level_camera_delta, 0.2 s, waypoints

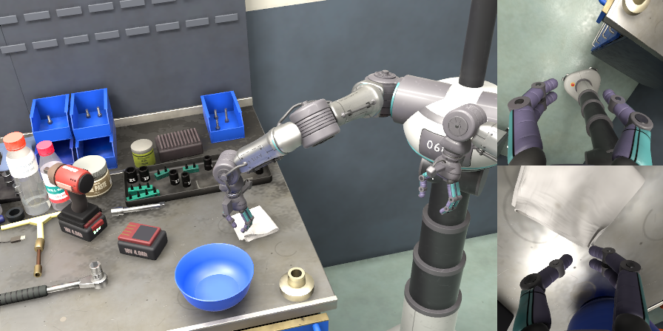R -85 941 1058, 6 100 -3, 88 -6 -47, 16, tips 0 -13 95, 8 14 96, -8 14 96. L 313 753 891, -23 97 -12, -59 -5 80, 45, tips 0 29 96, 8 -27 97, -8 -28 97. Camera 985, -4 58 81, 100 7 0

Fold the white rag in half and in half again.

R496513497498468497504t500497501i500501501m500501501 L500500501500501501501t500500501i500500500m500500500
